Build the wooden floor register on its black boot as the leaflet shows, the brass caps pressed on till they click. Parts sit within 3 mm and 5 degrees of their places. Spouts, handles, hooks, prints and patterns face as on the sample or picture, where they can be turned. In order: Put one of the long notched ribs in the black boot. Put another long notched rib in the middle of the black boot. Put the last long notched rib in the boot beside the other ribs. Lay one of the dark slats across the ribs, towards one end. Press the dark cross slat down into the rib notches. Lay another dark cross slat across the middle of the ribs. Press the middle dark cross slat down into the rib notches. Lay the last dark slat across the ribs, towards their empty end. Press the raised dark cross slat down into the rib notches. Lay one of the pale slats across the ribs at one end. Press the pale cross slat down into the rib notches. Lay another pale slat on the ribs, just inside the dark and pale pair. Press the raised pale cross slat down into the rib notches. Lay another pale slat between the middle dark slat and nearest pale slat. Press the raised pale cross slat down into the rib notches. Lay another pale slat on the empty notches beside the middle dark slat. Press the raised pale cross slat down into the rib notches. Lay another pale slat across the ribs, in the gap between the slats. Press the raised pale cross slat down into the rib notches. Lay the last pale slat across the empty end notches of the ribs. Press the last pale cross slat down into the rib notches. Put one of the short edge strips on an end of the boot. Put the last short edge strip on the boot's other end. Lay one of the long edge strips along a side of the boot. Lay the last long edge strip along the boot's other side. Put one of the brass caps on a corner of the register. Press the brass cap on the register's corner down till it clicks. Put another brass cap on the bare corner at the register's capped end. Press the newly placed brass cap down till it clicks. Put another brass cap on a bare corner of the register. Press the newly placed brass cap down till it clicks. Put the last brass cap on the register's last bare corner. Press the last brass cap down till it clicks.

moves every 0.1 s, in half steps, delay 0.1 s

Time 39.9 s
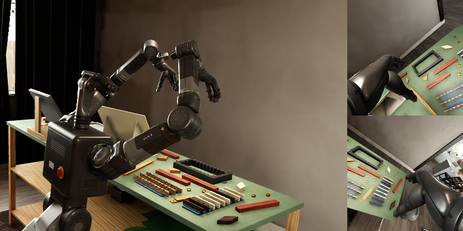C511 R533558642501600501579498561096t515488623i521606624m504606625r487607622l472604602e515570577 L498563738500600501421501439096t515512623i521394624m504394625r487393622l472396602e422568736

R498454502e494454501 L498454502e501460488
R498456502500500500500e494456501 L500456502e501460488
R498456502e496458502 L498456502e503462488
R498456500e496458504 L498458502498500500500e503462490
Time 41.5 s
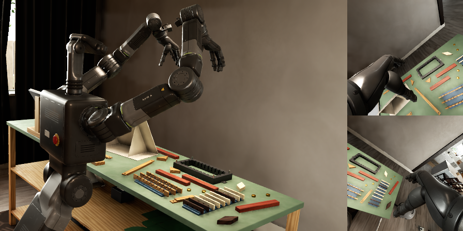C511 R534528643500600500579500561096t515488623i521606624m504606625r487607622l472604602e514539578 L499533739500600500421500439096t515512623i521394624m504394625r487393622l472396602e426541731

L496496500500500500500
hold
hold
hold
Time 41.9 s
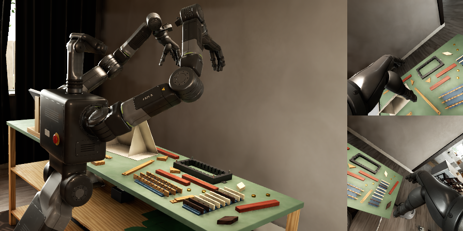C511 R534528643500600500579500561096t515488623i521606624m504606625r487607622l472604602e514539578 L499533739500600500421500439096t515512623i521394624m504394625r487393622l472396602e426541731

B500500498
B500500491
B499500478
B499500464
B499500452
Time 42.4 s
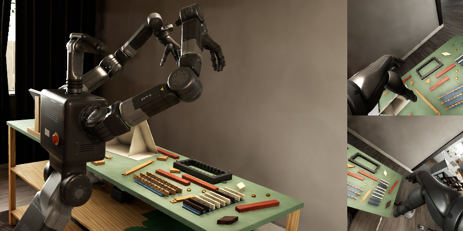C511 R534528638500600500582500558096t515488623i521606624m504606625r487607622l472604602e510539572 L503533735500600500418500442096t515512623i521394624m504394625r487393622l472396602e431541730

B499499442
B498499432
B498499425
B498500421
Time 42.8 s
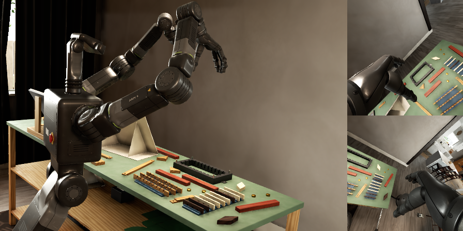C511 R533528616500600500590500543096t515488623i521606624m504606625r487607622l472604602e497539554 L519533717500600500410500457096t515512623i521394624m504394625r487393622l472396602e448541723

B498500420
B498500418
B498499422
B498499427
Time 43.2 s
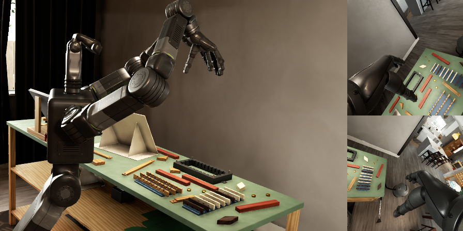C511 R525528587500600500598500521096t515488623i521606624m504606625r487607622l472604602e476539536 L534533689500600500402500479096t515512623i521394624m504394625r487393622l472396602e467541711

B498499435
B499500445
L496498504500500500500 B499500456
B499500469
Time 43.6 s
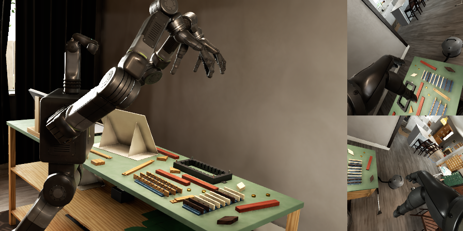C511 R514528566500600500600500503096t515488623i521606624m504606625r487607622l472604602e459539525 L542533664500600500400500497096t515512623i521394624m504394625r487393622l472396602e479541700

B499500483
hold
hold
hold
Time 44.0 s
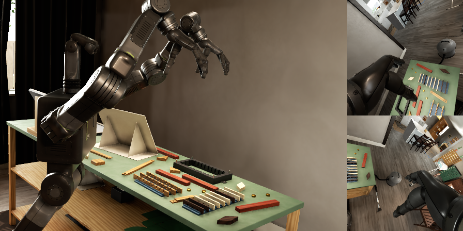C511 R511528562500600500600500499096t515488623i521606624m504606625r487607622l472604602e455539524 L543533659500600500400500501096t515512623i521394624m504394625r487393622l472396602e480541698

hold
hold
hold
hold
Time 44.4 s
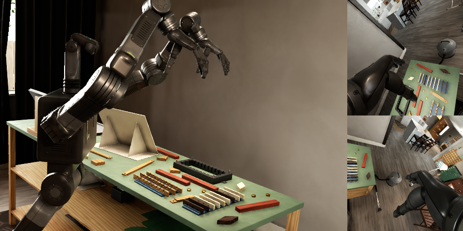C511 R511528562500600500600500499096t515488623i521606624m504606625r487607622l472604602e455539524 L543533659500600500400500501096t515512623i521394624m504394625r487393622l472396602e480541698

hold
L501484510498498498500
L504472521496496498500e481474506
L509470543491492493500e479474530
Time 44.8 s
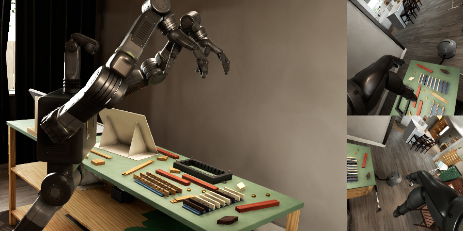C511 R511528562500600500600500499096t515488623i521606624m504606625r487607622l472604602e455539524 L543530660501600499400501500096t515512623i521394624m504394625r487393622l472396602e479538698

L514482568487488490500e486494555
L518500593481482488500e495524580
L516516606478476485500e499544595
L509530612477472487500e492556602
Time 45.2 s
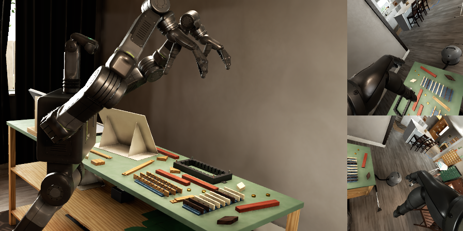C511 R511528562500600500600500499096t515488623i521606624m504606625r487607622l472604602e455539524 L547529676510599488401508487096t515512623i521394624m504394625r487393622l472396602e477541713

L501534613479472490500
L492534610479472490500
L484534607479470492500
L478536606481470494500
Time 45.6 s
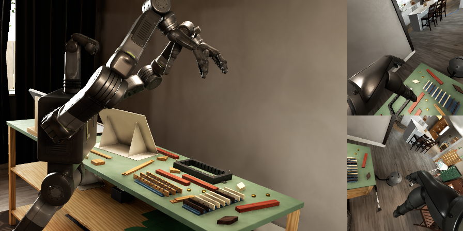C511 R511528563500600500600500499096t515488623i521606624m504606625r487607622l472604602e455539524 L547537698521595476407512466096t515512623i521394624m504394625r487393622l472396602e473553732

L472536606480468496500
L466536603480468498500e454546571
L462534602482468498500e444538568
L456532600482468498500
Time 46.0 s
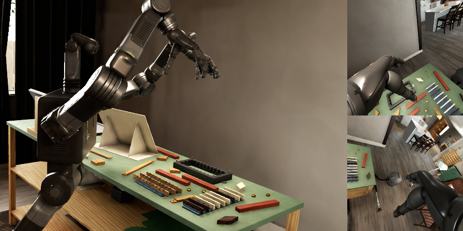C511 R511528563500600500600500499096t515488623i521606624m504606625r487607622l472604602e455539524 L542544719530590469417508444096t515512623i521394624m504394625r487393622l472396602e463563747

L453534599482468500500
L447530595482468502500
L445530592484468502500
L441528590484466502500
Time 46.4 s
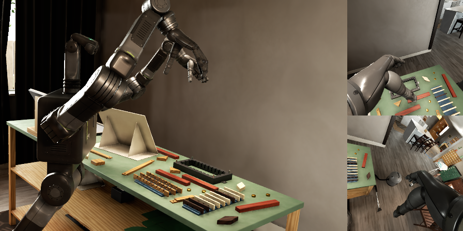C511 R511528563500600500600500499096t515488623i521606624m504606625r487607622l472604602e455539524 L532551739537586465432499426096t515512623i521394624m504394625r487393622l472396602e451570758

L438528588483466504500
L436528587483466504500
L432528585483468504500
L430526583483468504500
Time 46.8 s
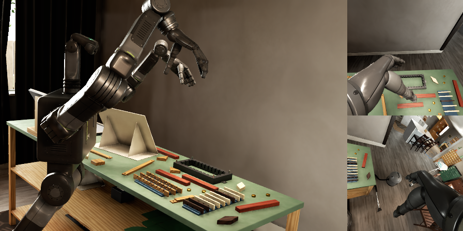C511 R511528563500600500600500499096t515488623i521606624m504606625r487607622l472604602e455539524 L520557757544583465452488413096t515512623i521394624m504394625r487393622l472396602e437575765

L430526583483468504500
L428526580485466504500
L427526578485466506500
L425524574485468506500
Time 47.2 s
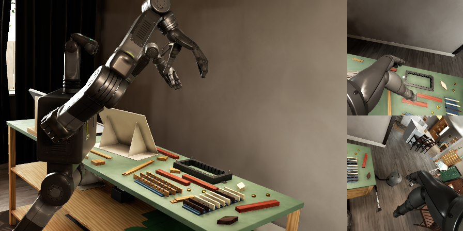C511 R511528563500600500600500499096t515488623i521606624m504606625r487607622l472604602e455539524 L507562773549580466471478407096t515512623i521394624m504394625r487393622l472396602e426577768

L425526574485468506500
L423526576485466504500
L423526572485466504500
L423526572485466506500
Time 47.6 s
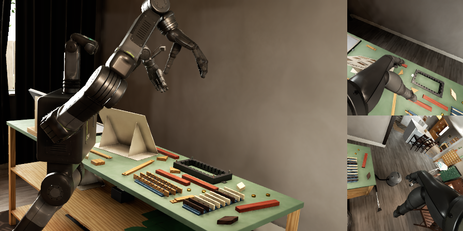C511 R511528563500600500600500499096t515488623i521606624m504606625r487607622l472604602e455539524 L492568789554579469494467406096t515512623i521394624m504394625r487393622l472396602e412578770

L423526572485466506500
L421528572485466506500
L422528570487466505500
L422530568487466505500
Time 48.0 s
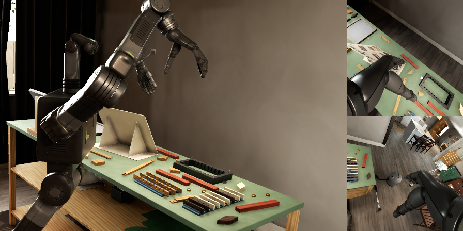C511 R511528563500600500600500499096t515488623i521606624m504606625r487607622l472604602e455539524 L474575806558578475521456412096t515512623i521394624m504394625r487393622l472396602e398578769

L422530568487464505500e470504497
L422532568485464504500
L424532566485466504500e473494493
L424534566487466505500e471484493
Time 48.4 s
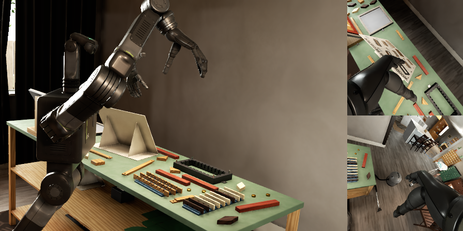C511 R511528563500600500600500499096t515488623i521606624m504606625r487607622l472604602e455539524 L458582821561577482542449425096t515512623i521394624m504394625r487393622l472396602e391578768

L424534566489464505500
L427536562489464505500
L431538559490468503500
L440536552492470503500
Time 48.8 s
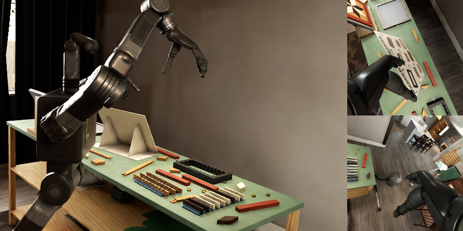C511 R510528563500600500600500499096t515488623i521606624m504606625r487607622l472604602e455539524 L444589833563577489558445440096t515512623i521394624m504394625r487393622l472396602e388577767

L453534543494476503500
L471524527496482502500
L482516516498488502500
L491508505
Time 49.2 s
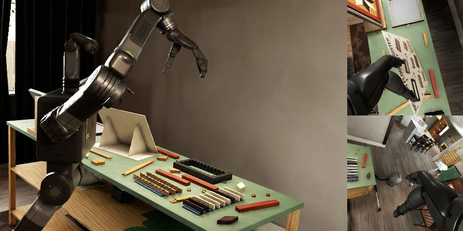C511 R511528563500600500600500499096t515488623i521606624m504606625r487607622l472604602e455539524 L435596842563577496567443453096t515512623i521394624m504394625r487393622l472396602e389576767

L498504502500498500500
L500500500
hold
hold
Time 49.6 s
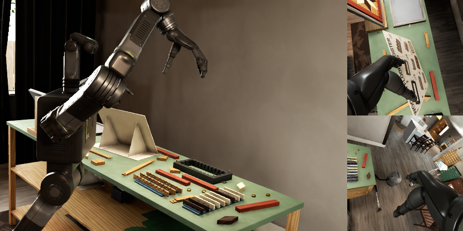C511 R511528563500600500600500499096t515488623i521606624m504606625r487607622l472604602e455539524 L434597842563577496568442454096t515512623i521394624m504394625r487393622l472396602e389577767

hold
hold
hold
L505494494
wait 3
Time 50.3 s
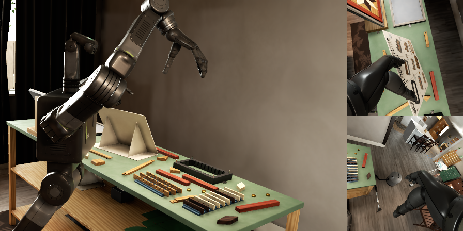C511 R511528563500600500600500499096t515488623i521606624m504606625r487607622l472604602e455539524 L434596842563577496568443454096t515512623i521394624m504394625r487393622l472396602e389577767

hold
Li499500500m500513500r500505501
Li497500500m500539491r500528499l501515506
Li495500500m501557468r501560478l505546502
Li495500500m502547453r502559452l507563478
Lm502524459r504535447l506548454
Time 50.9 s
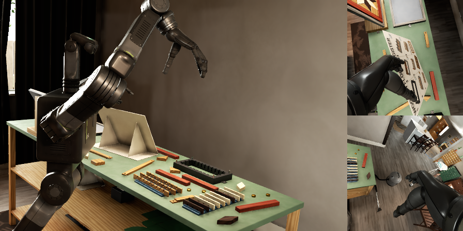C511 R511528563500600500600500499096t515488623i521606624m504606625r487607622l472604602e455539524 L434596842563577496568443454078t515512623i517395624m505444606r486440612l474427609e389577767

Ll503520458
Ll501502479
Lr500500498l500499493
Lr500500499l500499497
